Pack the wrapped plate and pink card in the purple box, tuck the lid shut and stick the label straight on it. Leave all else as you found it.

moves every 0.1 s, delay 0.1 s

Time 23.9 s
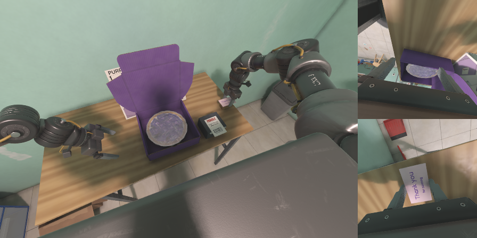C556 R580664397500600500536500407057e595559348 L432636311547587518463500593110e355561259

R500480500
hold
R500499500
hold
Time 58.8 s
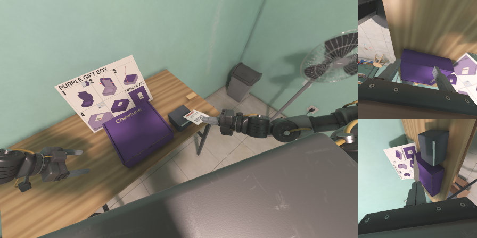C556 R530627338414534538524593471000e642570305 L406636292540586531439499579083e345557223

hold
R500500500
R497500499 L501500501500502501460
R478500500498500499500 L505500513502511507460
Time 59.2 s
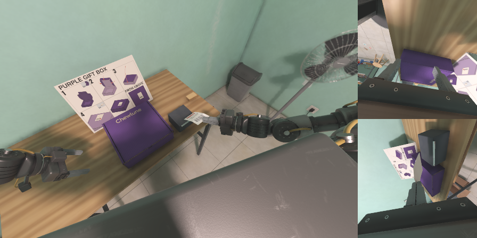C556 R530627338414534538524593471000e642570304 L406636292540586531439500579083e345557222

R455501501496501497500 L508500526504521513460
R442500504495501495500 L510501536505528516462
R440499505494501495500e457530539 L511502537504529517500
R441497503494501495500e451523542 L511500536503530516500
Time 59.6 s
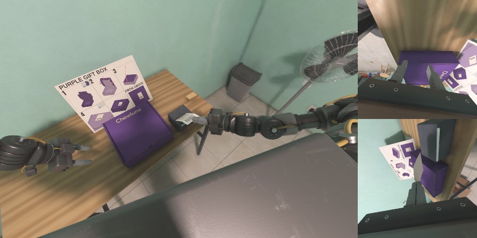C556 R515627339415538537527591467000e634580312 L408636300534590526461488591044e346557237

R441496500494501495500 L511499533502530516500
R442495500494500495500 L511499532501530515500
R441495501494500495500 L511500533501530514500
R441497503494501494500 L510500535500531513500e532487552
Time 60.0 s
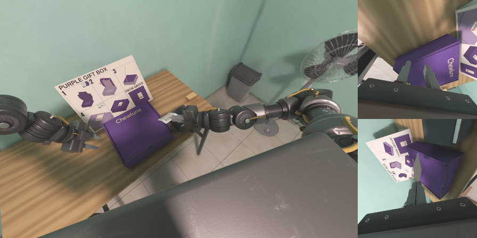C556 R491626339419547534532586459000e612588329 L413637314523596517505482598034e355555261

R442499503493501494500e426485541 L510501534499531512500e535485549
R443500503493501494500e425479535 L511499535498531511500
R443503503493501494500e424479527 L511499534497531511500
R443506503492501494500e426482518 L512498534496532510500e547482543
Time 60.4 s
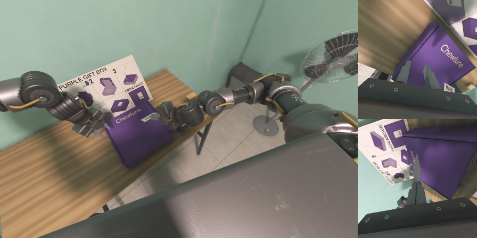C556 R468626340423556530538579452000e583584344 L417637328512599508549487586034e369549281

R448511502492501494500 L512500532496530509500e549480539
R468517499 L513501526498519506500
R491522495498500498500 L514504517
R506526492 L516507511500501501500
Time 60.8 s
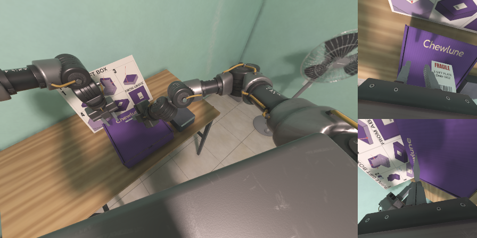C556 R448630341427564526542571444000e559580348 L422637341501600500579499562034e387543296

R507525491 L517506511
R506524493 L516507511
R504521495 L515508512
R504519497 L515510512
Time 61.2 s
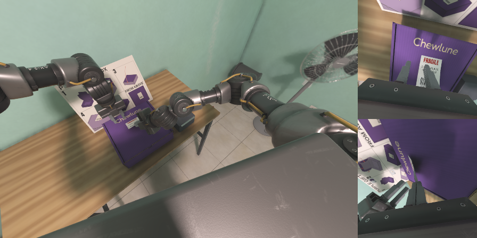C556 R449640338428564525543571444000e560588346 L428640346501600500579500561034e394545301

R503517496 L516511511
R503516496e502509496 L516511509
R503515496 L515512508
R502510498 L512515507
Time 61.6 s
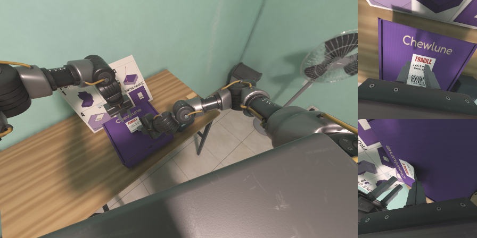C556 R451647337428564525543571444000e562593343 L434643350501600500579500561034e402549305

L509517506
L504519504
L502520501
L500513500
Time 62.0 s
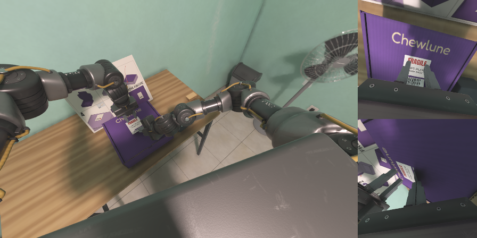C556 R451649336427564526543571444000e563594342 L438649352501600500579500561034e408554307

hold
hold
hold
hold
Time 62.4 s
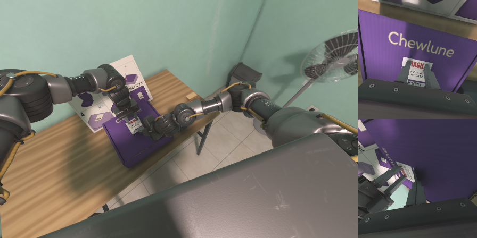C556 R451649336427564526543571444000e563594342 L438654352501600500579499561034e409556307

L500501500
L500503500
L500504500
L500504500
L500504500
